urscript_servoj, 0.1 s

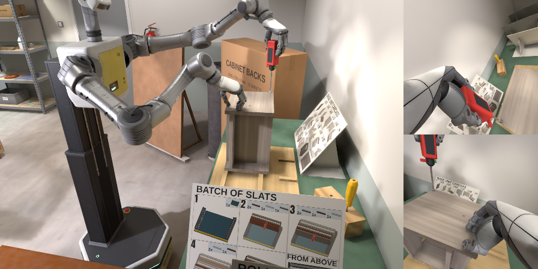R joints 59 43 -46 115 45 -81 80, 683 -70 1076, 4 36 -93, 100 -2 3, 24, tips 15 31 134, 24 70 136, 7 71 135, -11 72 131. L joints 88 35 -41 60 71 -78 3, 845 143 1245, 8 0 -100, -83 56 -6, 35, tips 12 -9 136, 25 -60 136, 7 -61 137, -11 -53 132. Torso joints 863. Base. Camera 807 -1200 1509, -20 87 -45, 98 21 -3
servoj([1.0228, 0.7477, -0.8017, 2.0000, 0.7803, -1.4063, 1.3896]) # right
rq_move(197) # right
set_thumb([0.015, 0.031, 0.134]) # right
set_index([0.024, 0.070, 0.136]) # right
set_middle([0.007, 0.071, 0.135]) # right
set_ring([-0.011, 0.072, 0.131]) # right
servoj([1.5337, 0.6161, -0.7172, 1.0403, 1.2322, -1.3698, 0.0546]) # left
rq_move(168) # left
set_thumb([0.012, -0.009, 0.136]) # left
set_index([0.025, -0.060, 0.136]) # left
set_middle([0.007, -0.061, 0.137]) # left
set_ring([-0.011, -0.053, 0.132]) # left
set_torso([0.863])
set_base([0.000, 0.000, 0.0000])

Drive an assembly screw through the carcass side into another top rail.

servoj([1.0060, 0.7411, -0.8022, 1.9804, 0.7964, -1.3895, 1.3863]) # right
set_thumb([0.016, 0.030, 0.134]) # right
set_middle([0.007, 0.070, 0.135]) # right
set_ring([-0.013, 0.080, 0.135]) # right
servoj([1.5295, 0.6071, -0.7172, 1.0165, 1.2417, -1.3599, 0.0282]) # left
rq_move(204) # left
set_thumb([0.005, -0.058, 0.125]) # left
set_index([0.020, -0.031, 0.120]) # left
set_middle([0.006, -0.046, 0.129]) # left
set_ring([-0.011, -0.052, 0.131]) # left
set_torso([0.861])
